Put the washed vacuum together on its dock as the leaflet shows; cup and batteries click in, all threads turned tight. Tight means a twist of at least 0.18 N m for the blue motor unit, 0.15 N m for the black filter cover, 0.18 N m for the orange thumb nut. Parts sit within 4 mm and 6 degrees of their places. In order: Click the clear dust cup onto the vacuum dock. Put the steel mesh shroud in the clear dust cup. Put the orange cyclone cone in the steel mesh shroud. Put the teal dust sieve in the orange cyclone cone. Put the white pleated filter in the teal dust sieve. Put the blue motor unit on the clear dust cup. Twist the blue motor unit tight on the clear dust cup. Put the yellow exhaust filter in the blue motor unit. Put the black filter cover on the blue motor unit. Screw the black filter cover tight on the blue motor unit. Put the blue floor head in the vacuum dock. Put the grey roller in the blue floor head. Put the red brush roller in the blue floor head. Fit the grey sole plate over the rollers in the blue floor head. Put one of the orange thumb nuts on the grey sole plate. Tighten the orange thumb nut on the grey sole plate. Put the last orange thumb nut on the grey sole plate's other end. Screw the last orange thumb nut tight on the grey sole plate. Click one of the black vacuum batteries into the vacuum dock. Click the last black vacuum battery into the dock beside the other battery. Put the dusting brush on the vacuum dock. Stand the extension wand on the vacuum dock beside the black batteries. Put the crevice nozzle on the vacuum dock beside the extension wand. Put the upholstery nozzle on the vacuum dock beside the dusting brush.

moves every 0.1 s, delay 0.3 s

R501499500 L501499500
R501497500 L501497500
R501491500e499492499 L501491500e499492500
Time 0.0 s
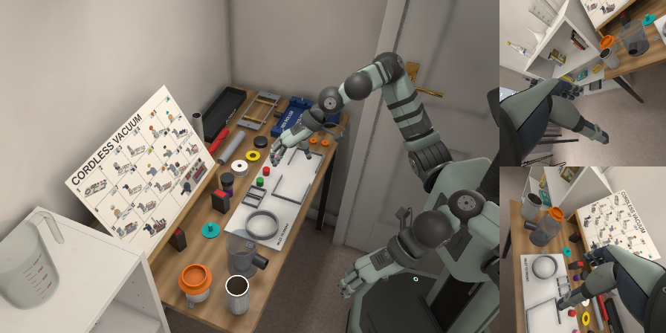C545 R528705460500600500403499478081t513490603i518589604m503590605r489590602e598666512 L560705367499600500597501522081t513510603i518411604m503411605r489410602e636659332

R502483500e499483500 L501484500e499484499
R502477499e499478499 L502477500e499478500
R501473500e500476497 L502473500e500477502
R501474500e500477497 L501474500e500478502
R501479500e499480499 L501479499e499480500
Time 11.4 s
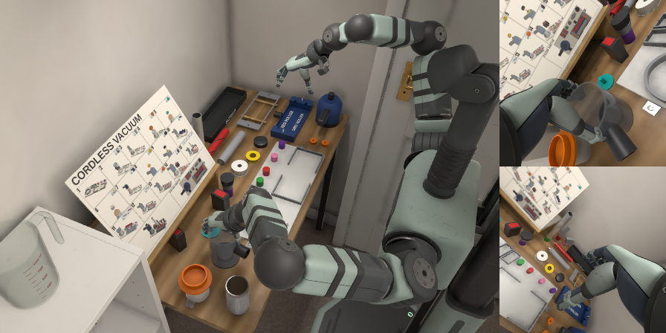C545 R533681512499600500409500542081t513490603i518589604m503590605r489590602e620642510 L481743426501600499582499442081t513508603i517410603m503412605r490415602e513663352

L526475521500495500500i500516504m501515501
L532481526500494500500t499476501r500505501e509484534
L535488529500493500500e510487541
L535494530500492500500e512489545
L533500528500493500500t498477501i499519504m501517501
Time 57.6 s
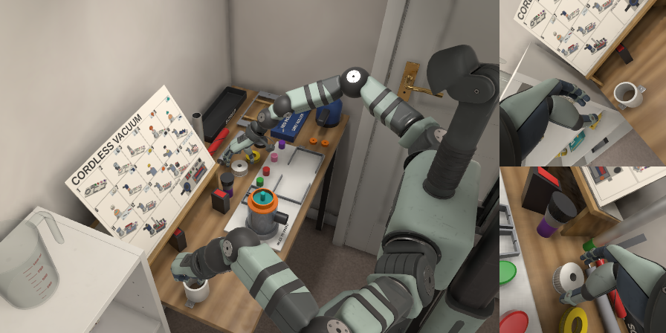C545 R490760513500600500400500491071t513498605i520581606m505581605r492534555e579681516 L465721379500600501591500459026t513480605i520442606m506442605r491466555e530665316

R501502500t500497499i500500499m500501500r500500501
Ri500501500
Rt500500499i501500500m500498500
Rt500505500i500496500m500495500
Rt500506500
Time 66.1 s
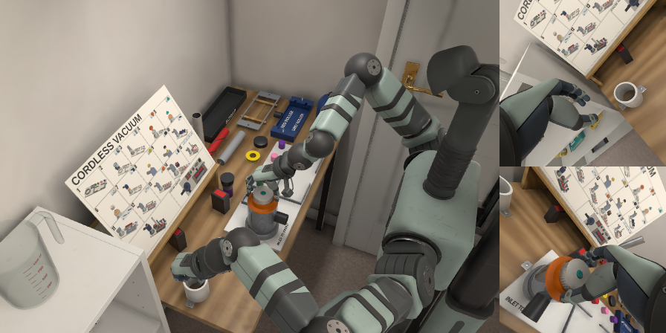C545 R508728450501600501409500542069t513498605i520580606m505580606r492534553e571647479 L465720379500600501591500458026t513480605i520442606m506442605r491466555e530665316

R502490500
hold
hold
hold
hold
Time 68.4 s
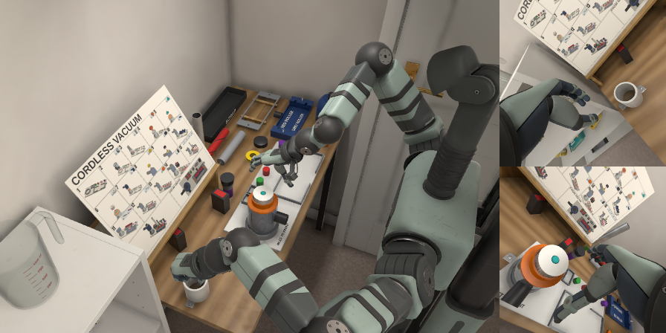C545 R514722460501600500414501552081t512478597i518603595m504603597r490602595e579642486 L465721379500600501591500458026t513480605i520442606m506442605r491466555e529665316

R520501539500518500500i500497501m500498500
R519501539501518500500i499500500m500499500e511497506
R518500539501518500500i500501500e511496503
R518499537500518500500m500501500e509498505
R517499536500518500500
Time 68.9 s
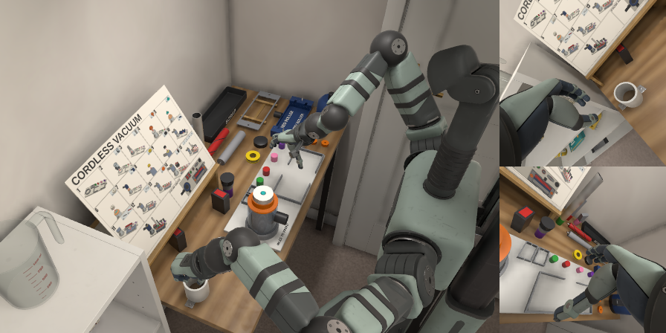C545 R528724485500600499439501579081t512479597i518599598m504599599r490600596e589639492 L465720379500600501591500458026t513480605i520442606m506442605r491466555e529665316

R516500536500518500500e505500505
R516500536500518500500e505498500
R516499535501518500500
R516499534501518500500
R516500535500518500500e500501501
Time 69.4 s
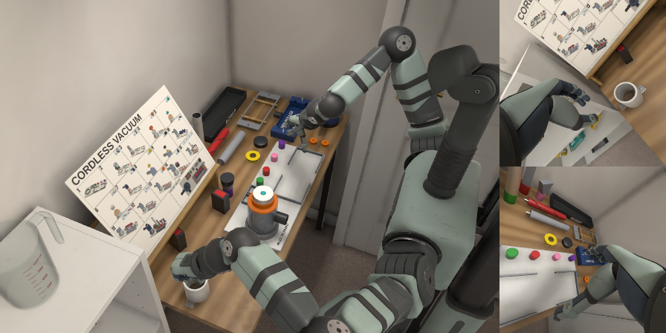C545 R537724505500600499469501595081t512479597i518600598m504600599r490600596e595638495 L465720379500600501591500458026t513480605i520442606m506442605r491466555e529665316

R517501535500518500500e499501501
R516500535501517500500
R517501535501517500500
R518502535500518500500e495504502
R518502535500518500500e493504502
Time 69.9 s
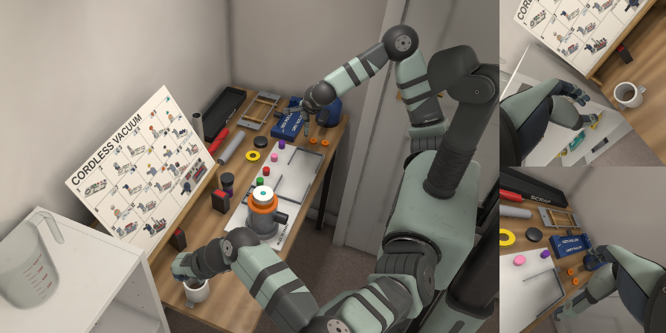C545 R544724523500600499500501600081t512479597i518600598m504600599r490600596e596638497 L465721379500600501591500458026t513480605i520442606m506442605r491466555e530665316

R518501535501518500500
R520503536501518500500
R521505537500518500500
R523506538500518500500e491513508
R524506539501518500500e489515508
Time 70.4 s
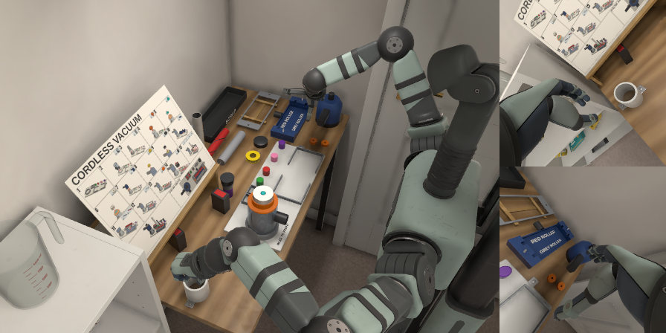C545 R554725544500600500536500593081t512479597i518600598m504600599r490600596e595641500 L465720379500600501591500459026t513480605i520442606m506442605r491466555e529665316

R524507539501518501500e490520513
R526509541500517501500
R527511541500516500500
R525512537501514500500
R520512527501510500500
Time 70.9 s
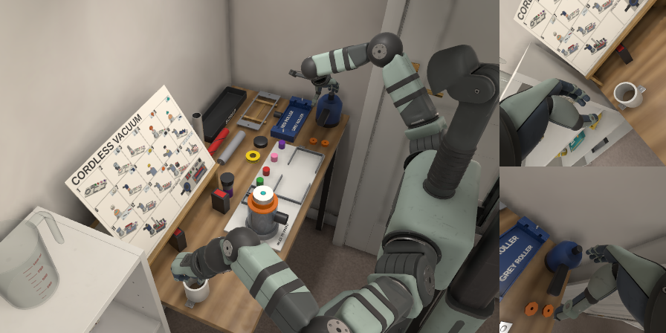C545 R566729566500600500566500575081t512479597i518600598m504600599r490600596e591649506 L465721379500600501591500459026t513480605i520442606m506442605r491466555e530665316

R513510518500507500500
R507506508
hold
hold
hold
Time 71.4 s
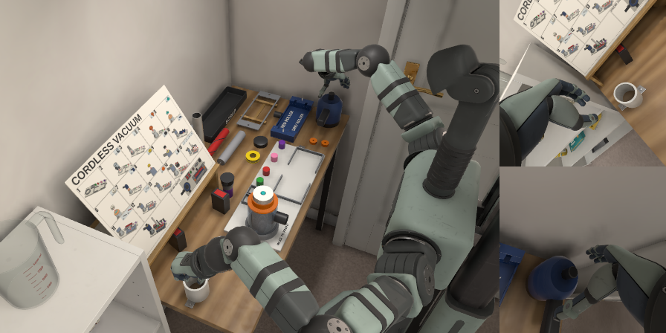C545 R577735583500600500581500558081t512479597i518600598m504600599r490600596e587662514 L465720379500600501591500458026t513480605i520442606m506442605r491466555e530665316

hold
hold
R500507500501500500500
R500515501t500501501i500497501m500498501r500498501
R501522500t500503501i500496502m500499500
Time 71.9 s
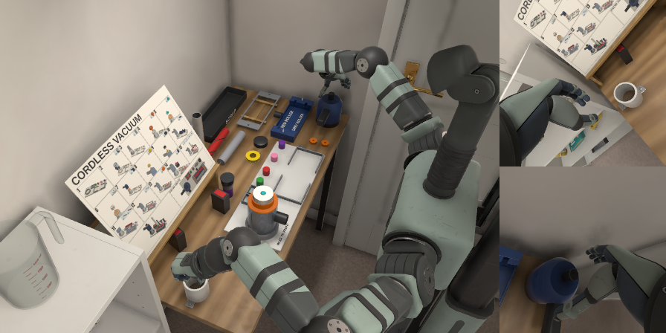C545 R578736584500600500582500558081t512479597i518600598m504600599r490600596e587663515 L465720379500600501591500459026t513480605i520442606m506442605r491466555e530665316

R501525500t500511505i500491504m500496501
R501524499t500502501i499500500m499500500
R501518499t500509503i500496501m500497501
R501510499t500495498i500504498m500501500
Rt500501500i500499500m500499500
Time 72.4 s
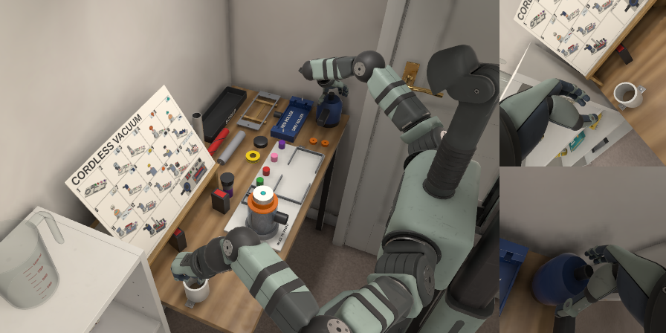C545 R577746584500600501582500558081t512485600i518594601m504597600r490598597e586667517 L465720379500600501591500458026t513480605i520442606m506442605r491466555e530665316

Rt500494498i500504499m500501500
Rt500499500i500501500m500500501r500499501
Rt500502502i500498502m500497503r500496503
Rt500505503i500494503m500496503
Ri500494504m500495503r500495503
Rt500506503i500494503m500495503r500494503
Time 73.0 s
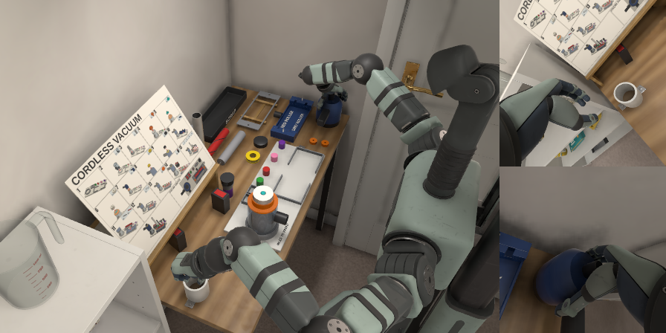C545 R577750584500600501582500558081t512483600i518597600m503597601r490598598e586670518 L465720379500600501591500458026t513480605i520442606m506442605r491466555e530665316

Rt501502501i500499500m500495502r500494502
Ri500499500m500494501r500495501
Rt500508502i500494502m500498500r500495500
Rt500522505i500487505m500495501
Rt501534504i499481505m500491501
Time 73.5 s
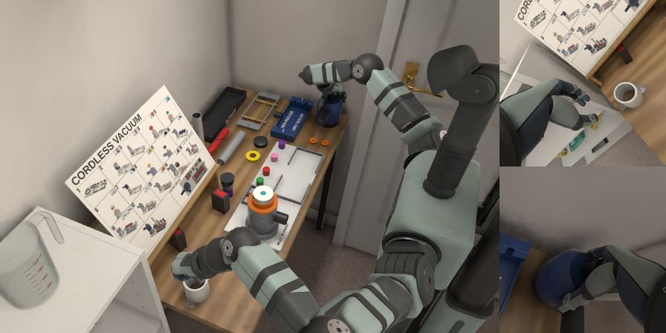C545 R577750584500600501582500558081t512486602i518593602m503591605r490589602e586670518 L465720379500600501591500459026t513480605i520442606m506442605r491466555e530665316

Rt501536504i499479505m500489501r500494501
Ri499478505
Rr500494501
hold
Rm501492501r500497501
R499500499499499501500
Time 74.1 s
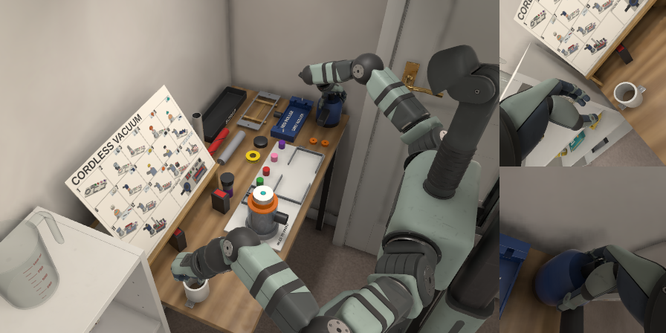C545 R578749584500600502582499558081t512488603i518592603m503589605r489585602e586670518 L465720379500600501591500458026t513480605i520442606m506442605r491466555e530665316

R497492495499496501500
R494483491500492501500
R489474484500488500500
R485471476500484500500
R483471473500482500500
R482474473500482500500
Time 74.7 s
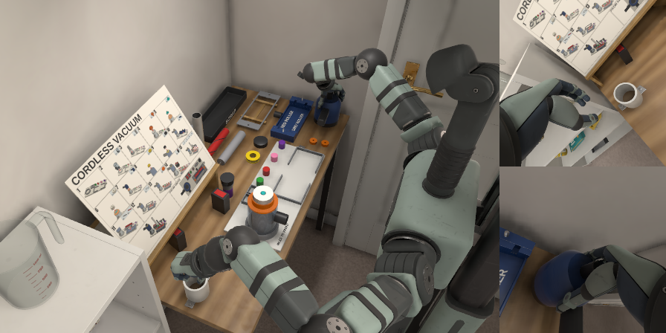C545 R576747583499600501578500563081t512487602i518591603m503589605r489584603e588666517 L465721380500600500591500459026t513480605i520442606m506442605r491466555e530665316

R482477473500482501500
R483480474499482501500
R485482475499482500500i498481504r502498500
R485483475500482500500
R485483475500482500500
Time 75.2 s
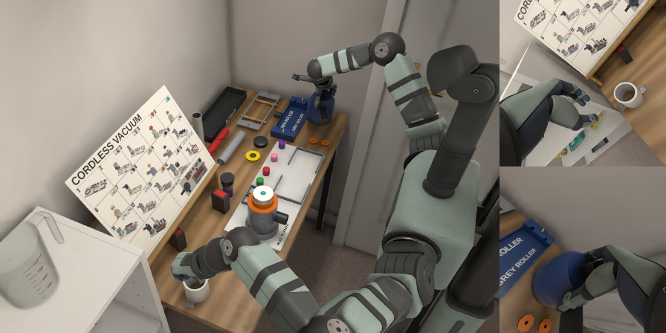C545 R565733568499600501551500586081t512487602i518591604m503589605r489584603e594649509 L465720379500600500591500459026t513480605i520442606m506442605r491466555e530665316

R486484476499482500500
R486485477499482500500
R487485477499481500500
R487485477500481500500
R488485477500482501500
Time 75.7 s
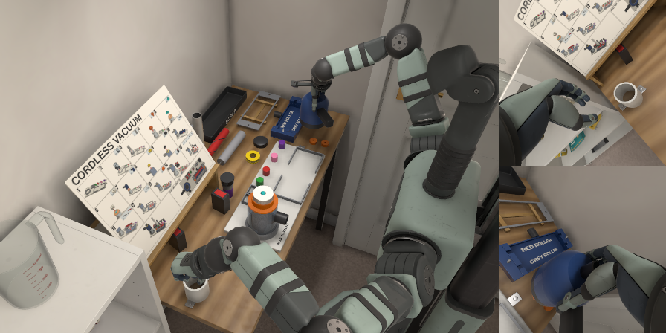C545 R557725556499600500522500598081t512487602i518591604m503589605r490584603e601640502 L465720379500600501591500458026t513480605i520442606m506442605r491466555e530665316

R488486477499482501500
R488486477499482500500
R489487478500482500500
R489487478500482500500
R489487478499482500500
